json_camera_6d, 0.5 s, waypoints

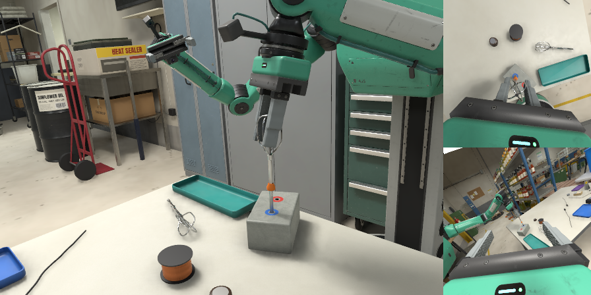R -135 -270 929, 31 31 -90, -89 42 -16, 110. L 69 -17 528, -17 96 21, -25 -25 94, 30. Camera 329, -9 -95 -29
{"right": {"position": [-0.135, -0.270, 0.929], "rotation": [-0.325, -0.852, -0.409, -0.894, 0.418, -0.160], "gripper": 0.110}, "left": {"position": [0.069, -0.017, 0.528], "rotation": [-0.954, -0.104, -0.283, -0.250, -0.250, 0.935], "gripper": 0.030}}

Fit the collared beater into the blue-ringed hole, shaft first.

{"right": {"position": [-0.135, -0.269, 0.929], "rotation": [-0.324, -0.853, -0.410, -0.895, 0.417, -0.160], "gripper": 0.110}, "left": {"position": [0.071, 0.010, 0.536], "rotation": [-0.954, -0.104, -0.282, -0.250, -0.248, 0.936], "gripper": 0.001}}
